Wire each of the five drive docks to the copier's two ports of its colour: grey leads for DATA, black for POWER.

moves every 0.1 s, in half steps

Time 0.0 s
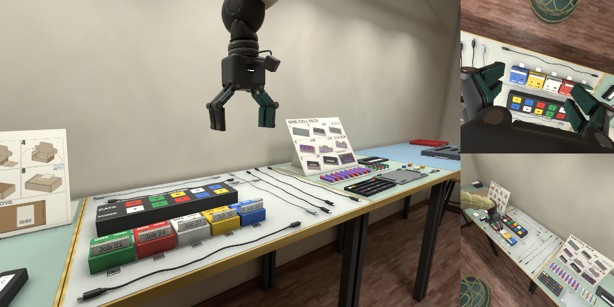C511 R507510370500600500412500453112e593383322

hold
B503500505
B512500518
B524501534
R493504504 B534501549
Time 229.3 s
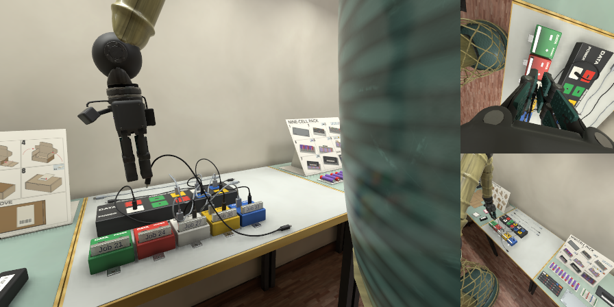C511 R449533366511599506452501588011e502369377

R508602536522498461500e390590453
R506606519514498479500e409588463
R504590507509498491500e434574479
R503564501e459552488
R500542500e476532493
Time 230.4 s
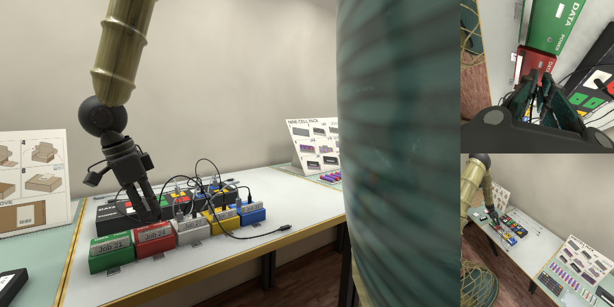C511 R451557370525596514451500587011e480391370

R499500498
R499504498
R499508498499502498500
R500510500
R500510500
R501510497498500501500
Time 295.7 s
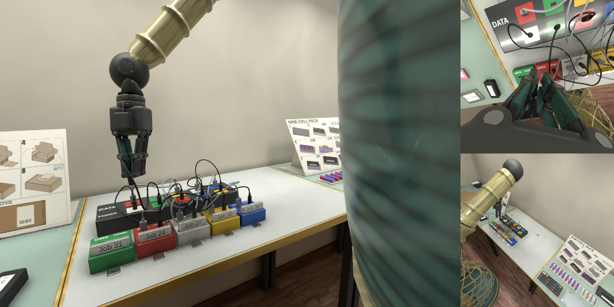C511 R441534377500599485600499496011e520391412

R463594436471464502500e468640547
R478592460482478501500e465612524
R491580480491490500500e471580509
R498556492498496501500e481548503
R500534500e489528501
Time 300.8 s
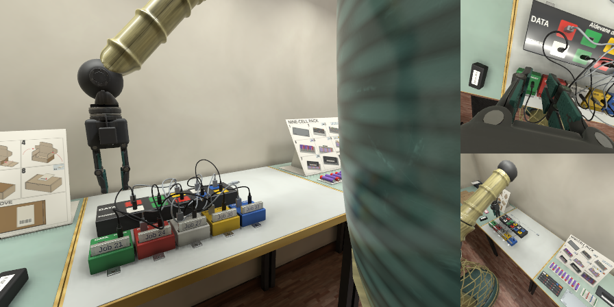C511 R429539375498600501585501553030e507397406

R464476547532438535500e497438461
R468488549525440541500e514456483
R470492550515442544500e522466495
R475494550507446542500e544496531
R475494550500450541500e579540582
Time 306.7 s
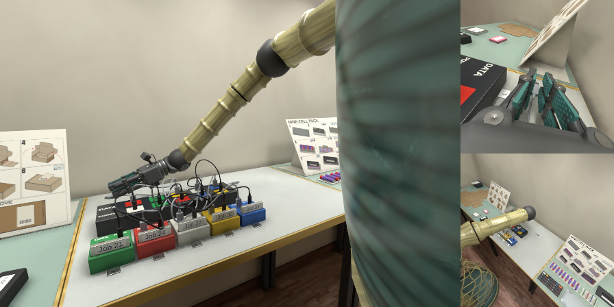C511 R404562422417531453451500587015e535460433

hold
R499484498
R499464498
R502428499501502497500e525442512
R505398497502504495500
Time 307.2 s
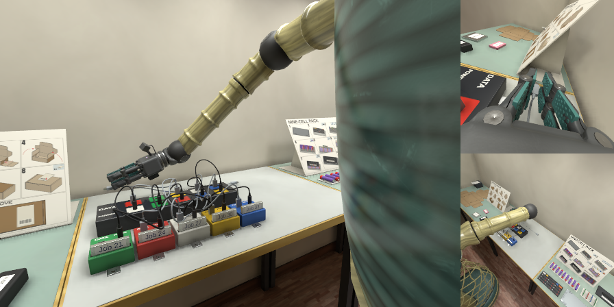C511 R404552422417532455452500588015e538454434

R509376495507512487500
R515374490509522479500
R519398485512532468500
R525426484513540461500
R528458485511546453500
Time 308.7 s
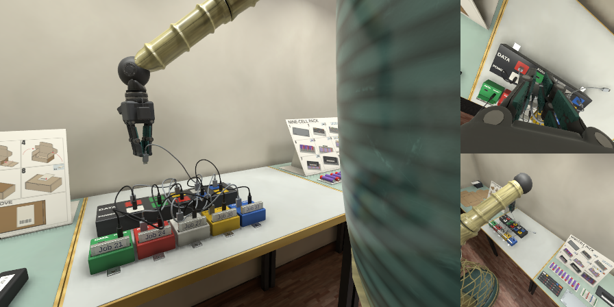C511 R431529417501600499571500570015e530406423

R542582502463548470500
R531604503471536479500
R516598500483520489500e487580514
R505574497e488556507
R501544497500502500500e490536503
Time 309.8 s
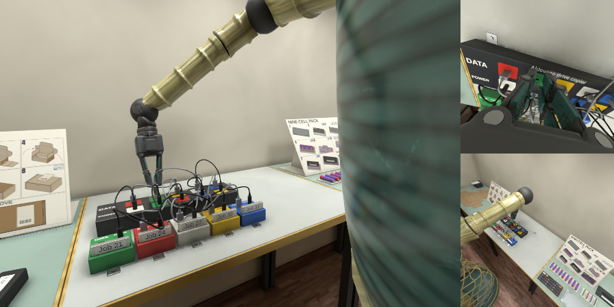C511 R438555417514596475588500548015e526429428

R500504500
R499508498
R499510498498500501500
R499508498
R500508500
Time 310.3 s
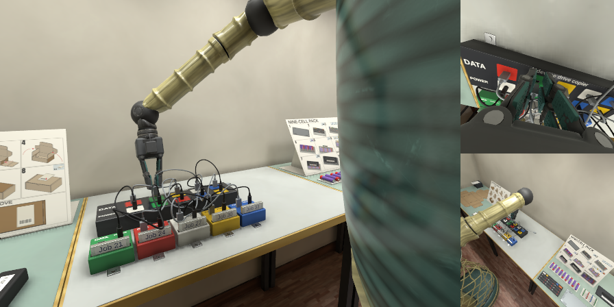C511 R438557417514596474588500548015e526430428

R500508500
R503504501
R503502501
R504502503
hold
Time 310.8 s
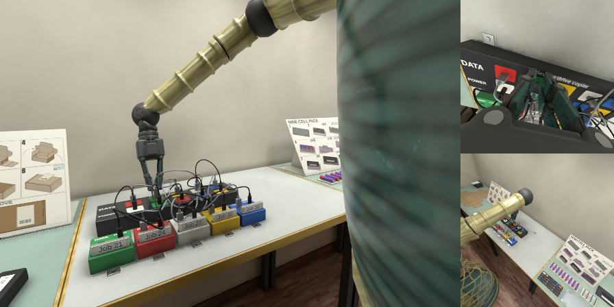C511 R438558417513596474588501548015e526431428

R500504500
R499506498
R499510498503500501500
R499514498
R500514500
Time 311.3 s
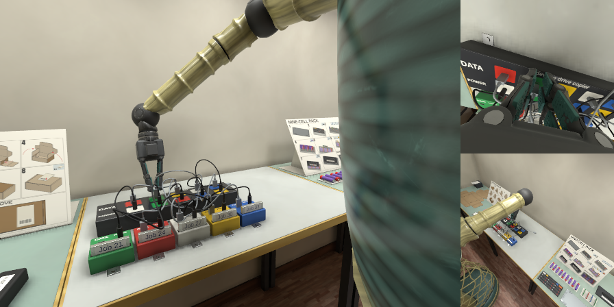C511 R438559417513596474588501548015e525431428

R500518500
R500520500
R502524499
R502526499
R502524499
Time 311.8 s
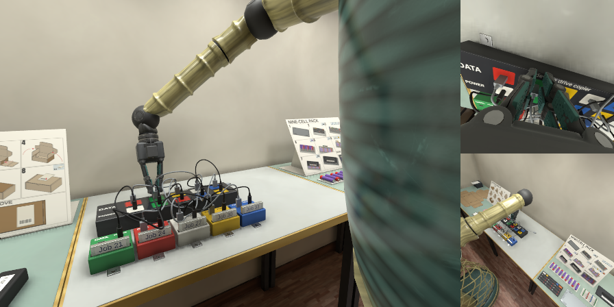C511 R438560417514595473588501548015e525433428

R502526499
R502528499
hold
R498502501500500500500
R500502500503500501500
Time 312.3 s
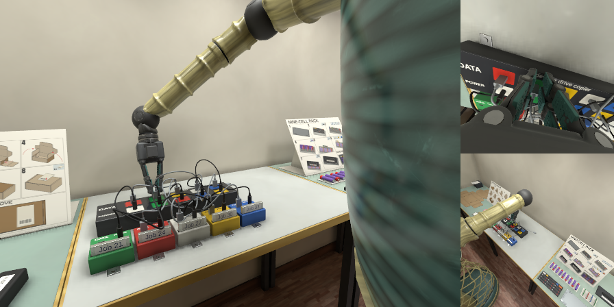C511 R438560417514595473588501548015e525433428

hold
hold
hold
hold
R500500500500500500500
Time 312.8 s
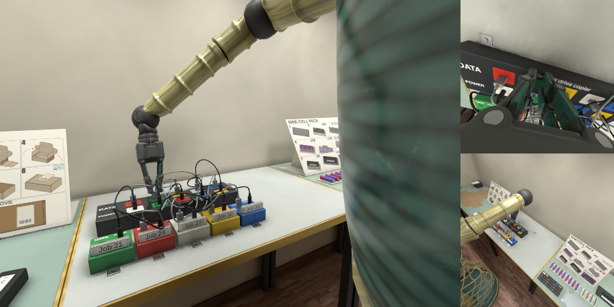C511 R438560417514595473588501548015e525432428

hold
hold
hold
R500500500500500500512
hold
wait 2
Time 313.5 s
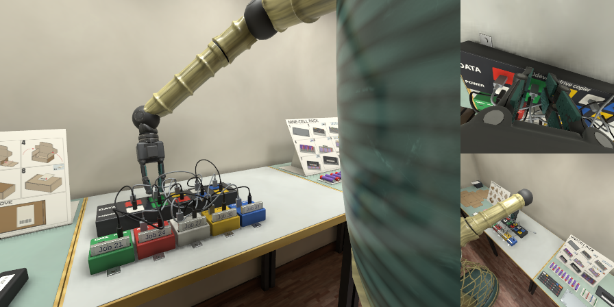C511 R438560418514595473588501548027e525433428

R499498498502500499503
R501488497503500501500
R502472499
R512442509507506505500
R523414522515516508500
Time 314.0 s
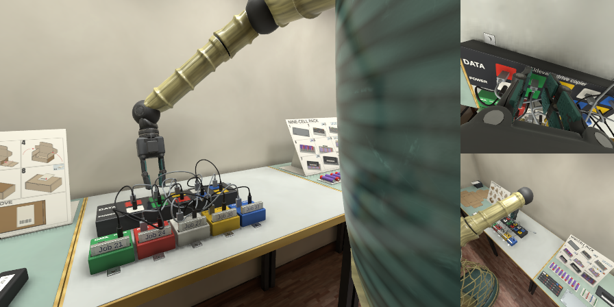C511 R439554418512596476589501546030e528426428

R543412538528528510500e568398504
R558428553542538514500e573392497
R564454559546544514500
R563476557547544511500
R554488548543538504500e470406445
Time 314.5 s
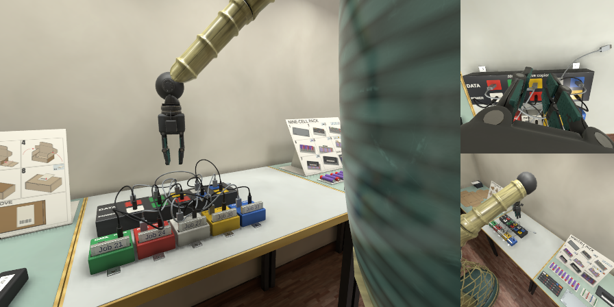C511 R452538430498600505598501518030e540397424

R542490539537530501500e458432448
R529494528527522499500
R518498517515514499500
R509500509508508498500
hold
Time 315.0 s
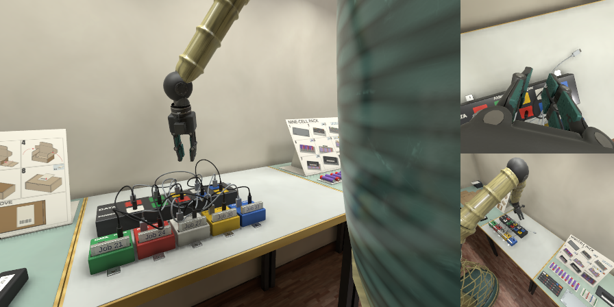C511 R461537438500596529600501496030e533386415

hold
hold
R510500510
R523500526504502500500
R546498548515514499500e500486491
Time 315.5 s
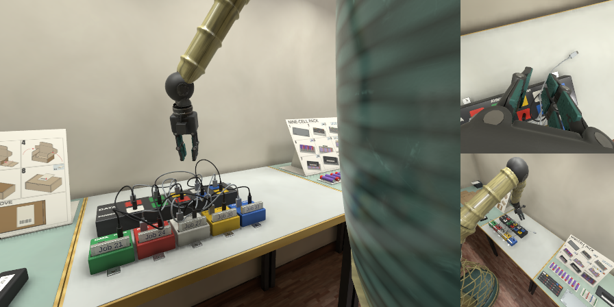C511 R462537439501595531600501495030e534386415

R566496562529528495500e476480477
R574494569543542491500e443486463
R573494567551550486500e411502453
R569496565555554479500e395526452
R562502560553554476500e389556460
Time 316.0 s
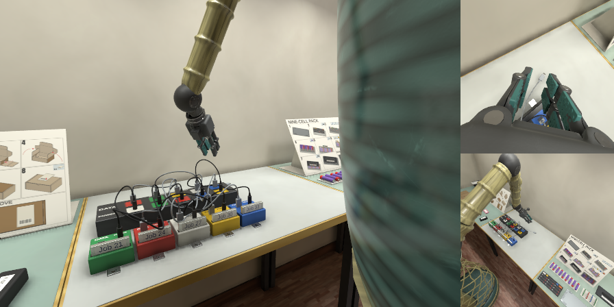C511 R480536456523579557593500463030e518385406

R546534548545548473500e392594477
R533570536537540476500e403626493
R520600521524526482500e422636503
R510612510512514489500e445628507
R503600501506506494500e464604506
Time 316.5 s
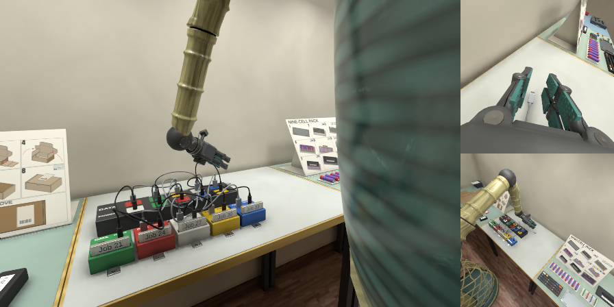C511 R491554468558551563573500432030e497415405

R501580497
R499550498500500500500
R499528498
R501512497
hold
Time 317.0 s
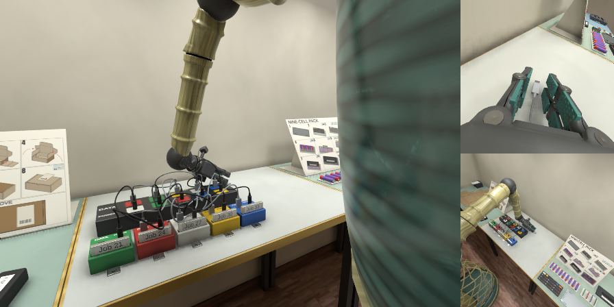C511 R491567467560550563573500431030e493427406

hold
R500500500500500500493
R503500501
R505500502
R507500501
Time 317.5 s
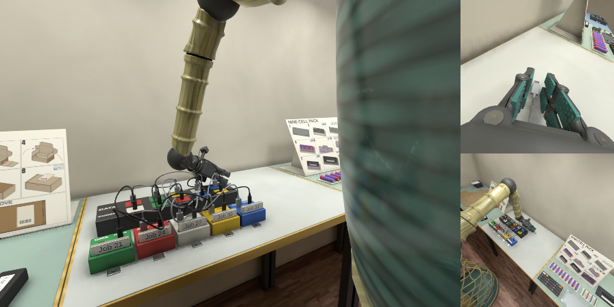C511 R491568468559550563573500431023e493427406

R507502501
R504504500
R503506501
R501508502
R501508502
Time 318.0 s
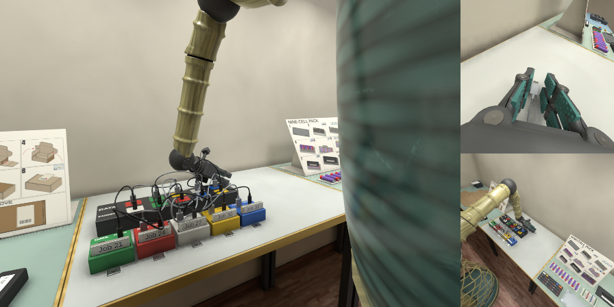C511 R492569468559550563573500431023e494428406

R503508501
R504508503
R504508503
R502506504
R502506504
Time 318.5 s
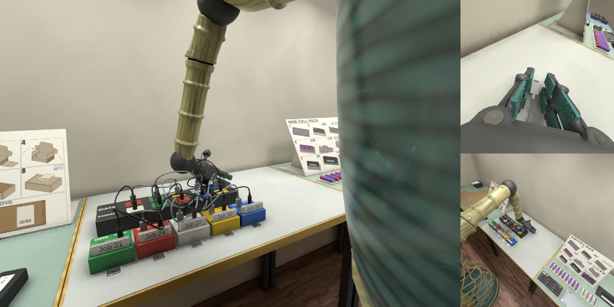C511 R493571468560550563573500431023e493430406

R500500500
hold
hold
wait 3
R500498500
R500498500500500500477
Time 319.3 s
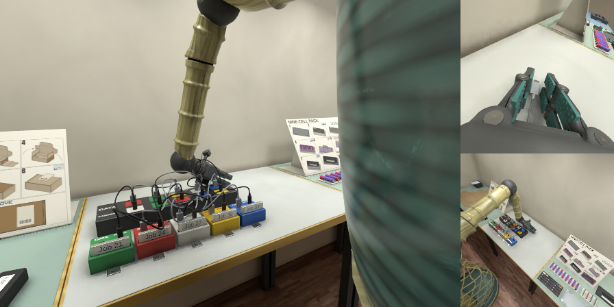C511 R493571468560550563573500431023e493430406

hold
hold
hold
R500498500
R500490500
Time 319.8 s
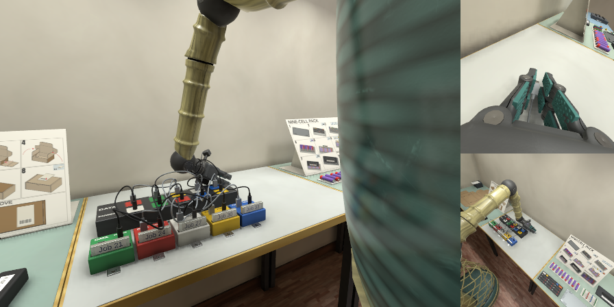C511 R493571469560550563573500431015e493430406

R499478498
R499460498
R501452497
R500464500
hold
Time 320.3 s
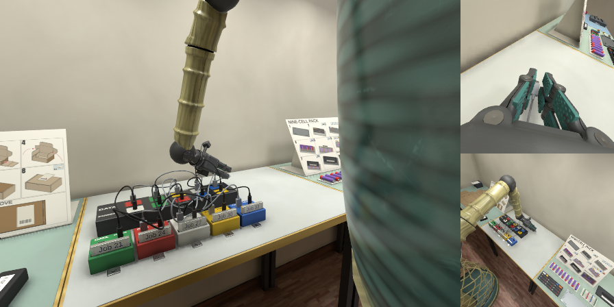C511 R493562468559550563573500431015e494422405

hold
hold
hold
R501482497e508484502
R499462498e512466501
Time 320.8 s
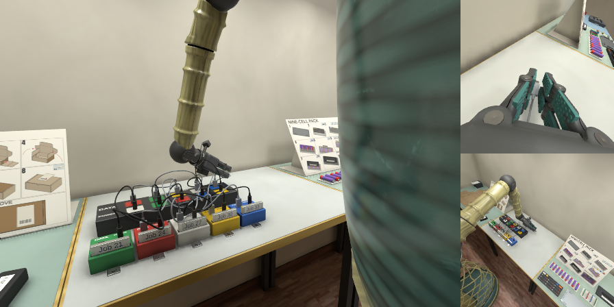C511 R493561468560550563573500431015e495421405

R498430496499496503500e517434493
R494400489497492504500e525400484
R486382469490480507500e540368474
R475380450483466511500e554352466
R464400433475450513500e570356465
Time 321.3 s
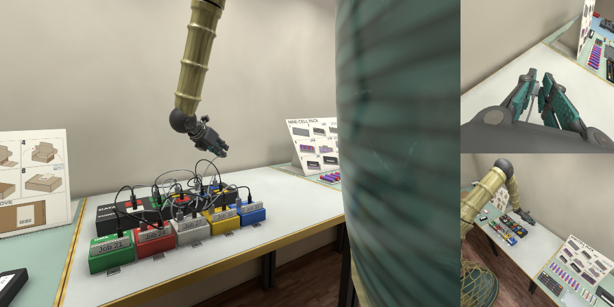C511 R490536462546557568583501444015e504392400

R453426418467442515500e582374476
R442462406461436512500e587406494
R434488399455434509500
R429504395453436505500
R427506394451440502500e550476512
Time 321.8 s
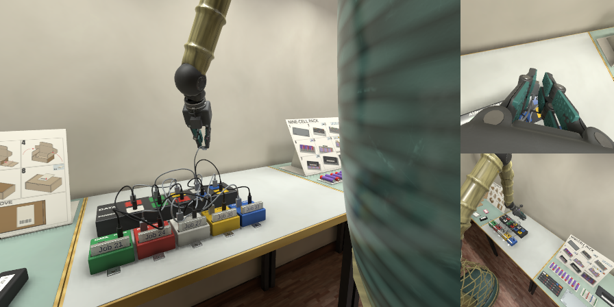C511 R476525440505581559600499492015e523369396

R430506399455448497500e518486499
R434508408458456493500e508502507
R433510411460462490500e522530540
R433510406461468487500e535560572
R433512402460472485500e518574570
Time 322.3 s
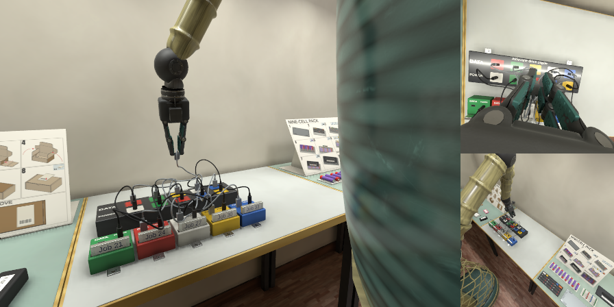C511 R456527411493598520593499537015e528372403

R429512395456478483500e494586560
R424514384456486481500e473598551
R424516382455494479500e456604540
R428522384456498478500e438608524
R432542391459500479500e428618514
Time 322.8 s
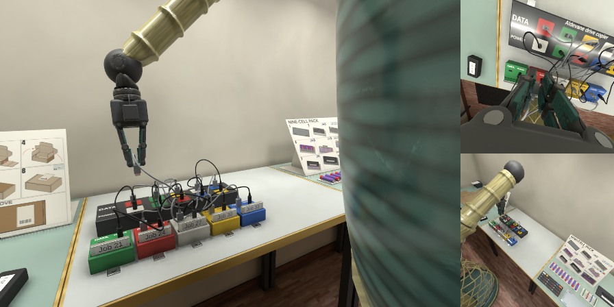C511 R437530382511598482587499548015e519396413

R438566399462502480500
R450586416469502485500
R464596438476502490500
R480592463485500494500
R492578486
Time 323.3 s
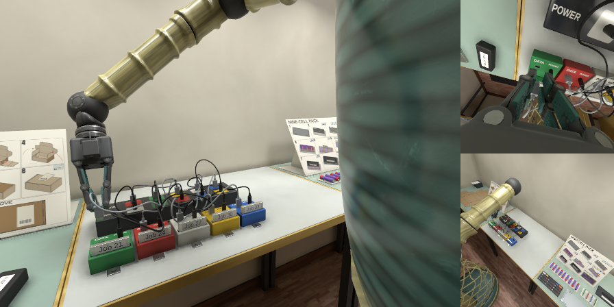C511 R425549364523589460588500548015e502425412

R498552496
R502530499
R502512499
hold
hold
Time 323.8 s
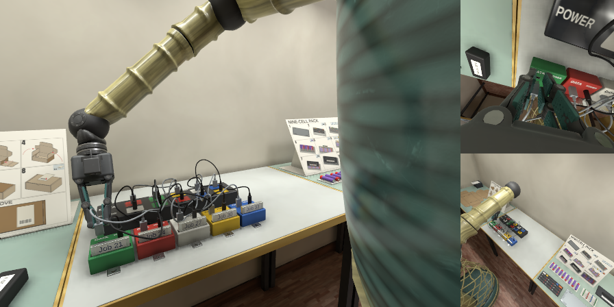C511 R425558363523588459587500548015e500431412

R499502498
R499506498
R501508497
R502510499
R500510500498502501500
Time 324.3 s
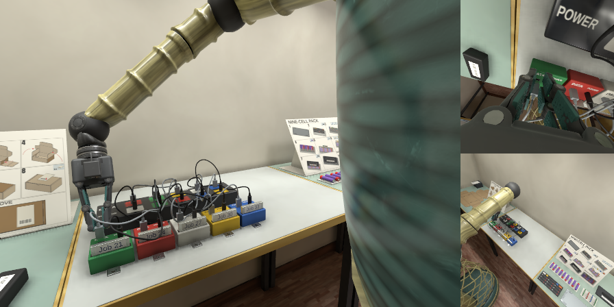C511 R425561363523588458588500548015e499432412

R499508498
R500506500
R503504501
R503504501
R504504503
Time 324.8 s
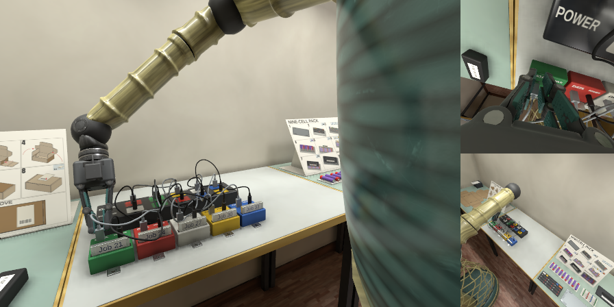C511 R425562363522588457588501548015e500433412

R504504503
R502504499
R499506498
R499510498
R499514498
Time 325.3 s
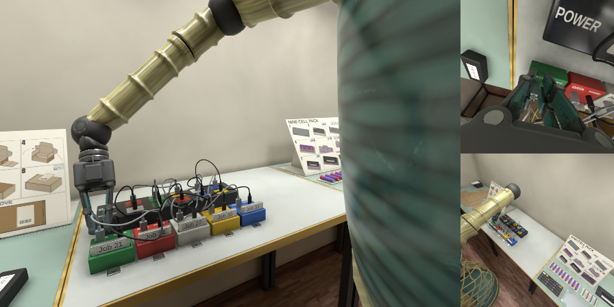C511 R425562363523588457588501548015e500434412

R500516500
R500518500
R502518499
R502518499
R502522499
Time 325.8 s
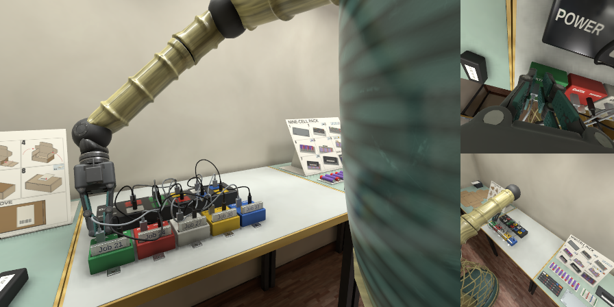C511 R425564363523587456588501548015e499436412

R502526499
R502530499
R498502501500500500500
hold
hold
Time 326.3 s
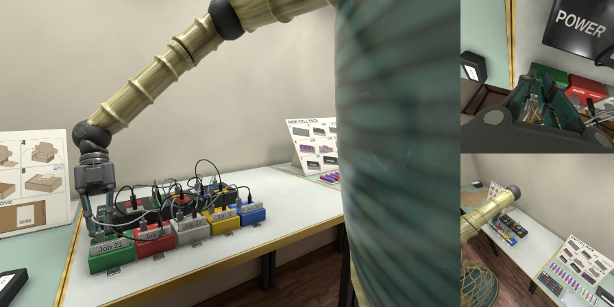C511 R425564363524586455588501548015e500437412

hold
hold
hold
R498498501
hold
hold
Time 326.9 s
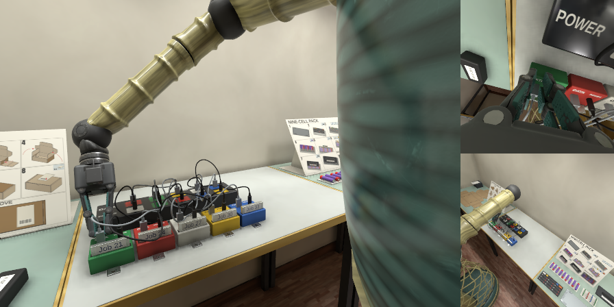C511 R425564363523586455588501548015e499437412

R498498501500500500512
hold
hold
hold
R500492500500500500503
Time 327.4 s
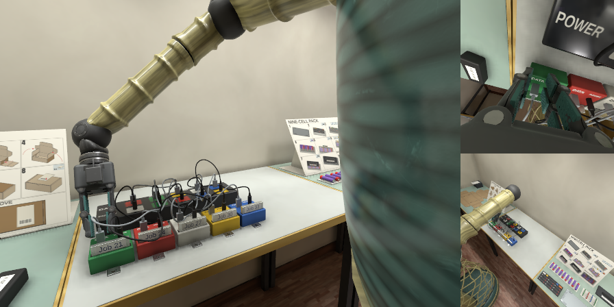C511 R425564363523586455588501548027e499437412

R500480500
R502454499
R502422499
R503398501503500501500
R506386503506500503500
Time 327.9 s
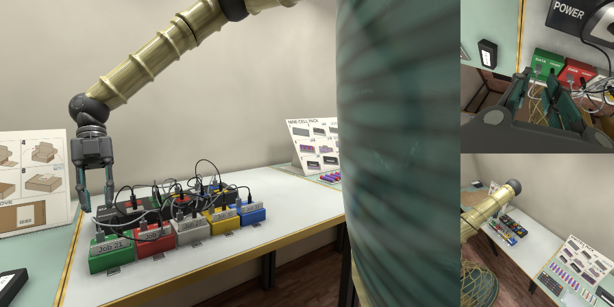C511 R425545364523587457588501548030e503425413

R515382510512500505500
R522386520518500508500e550388496
R535412531529500516500e559390495
R551450543544500522500e556382481
R560478552553500526500
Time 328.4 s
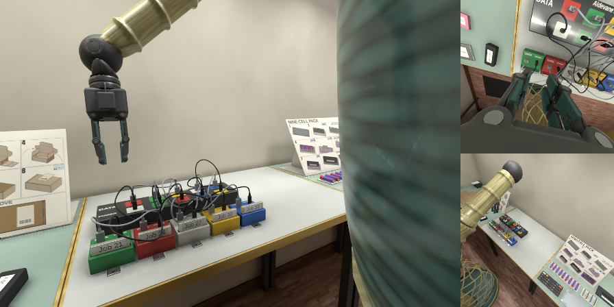C511 R435523372509598483588501547030e517394411

R562486551554500528500
R560486547551500527500
R551488539543500520500e475386375
R536492528531500515500
R521496518519500510500
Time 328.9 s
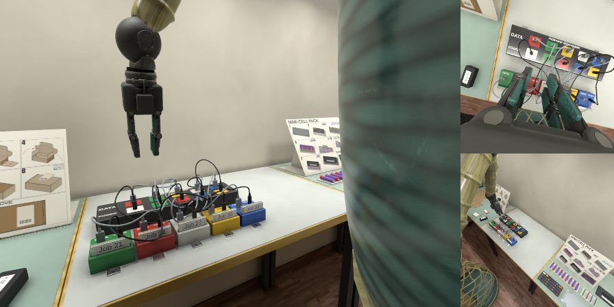C511 R448520382488597520588501548030e515363384

R510498510511500503500
R505500504
R503502501502500499500
hold
hold
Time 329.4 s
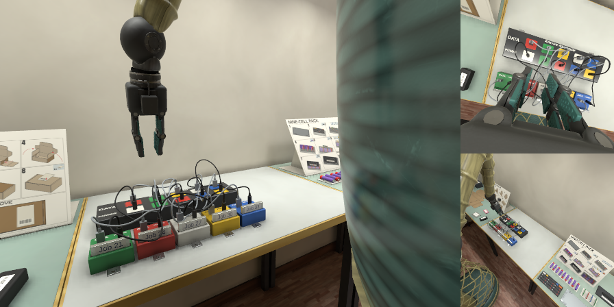C511 R449520383487597523588500548030e513359377

hold
hold
hold
hold
hold
